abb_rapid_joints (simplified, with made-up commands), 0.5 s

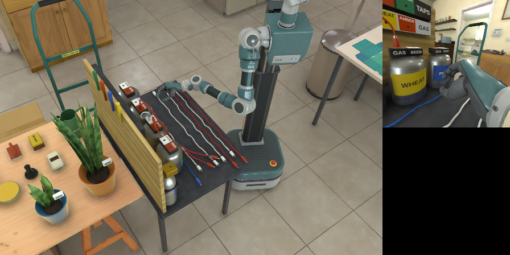R joints 29 1 134 106 55 -48 -48, 19 -617 820, 35 -66 -66, -45 -74 50, 21, tips 15 29 124, 23 65 125, 6 65 125, -10 40 66, -21 39 59. Torso joints 736. Base. Camera 1500 -564 2334, -64 5 -77, 7 100 1
MoveAbsJ [28.8,0.8,134.3,106.0,55.2,-47.6,-48.4], v10, fine, tool0;
g_MoveTo 21.3;
Set_thumb [14.8,28.9,123.8];
Set_index [23.4,65.3,125.2];
Set_middle [6.5,65.1,125.1];
Set_ring [-9.9,40.2,66.4];
Set_little [-21.4,38.7,59.2];
Set_torso [736.2];
Set_base [0.0,0.0,0.0];

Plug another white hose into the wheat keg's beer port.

MoveAbsJ [11.4,5.8,132.2,100.4,43.9,-61.2,-44.4], v200, fine, tool0;
g_MoveTo 21.8;
Set_thumb [14.5,28.5,123.9];
Set_index [23.3,65.6,125.3];
Set_middle [6.5,65.0,125.1];
Set_ring [-9.9,40.2,66.6];
Set_little [-21.1,38.8,59.2];
Set_base [0.0,0.1,0.0];
